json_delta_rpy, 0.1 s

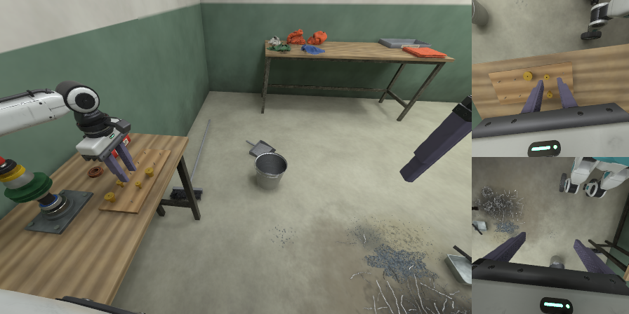R 400 -301 325, 0 0 -100, 0 100 0, 128. L 442 438 114, -1 0 -100, -99 -12 1, 36. Base. Camera 152 16 549, 70 15 -70, 21 -98 0

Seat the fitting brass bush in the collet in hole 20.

{"right": {"position": {"x": 0.9, "y": 0.6, "z": 0.4}}, "left": {"position": {"x": -0.6, "y": 0.9, "z": -0.4}}, "base": {"forward": 2.1, "left": 0.0, "turn_left": -0.2}}
